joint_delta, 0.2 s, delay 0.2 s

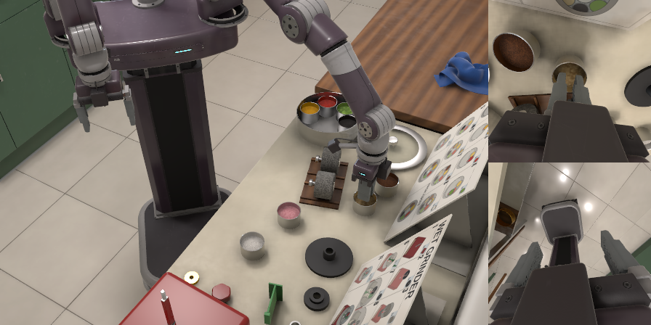R joints -14 21 5 136 0 18 14, 328 -123 256, 0 0 -100, 0 -100 0, 94. L joints 31 66 36 31 0 46 18, 499 455 59, -1 0 -100, 75 -66 0, 14. Torso joints 848. Camera 1374 61 1070, -72 8 -69, 17 98 -5

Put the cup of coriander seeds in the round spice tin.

L500533489485501490499509
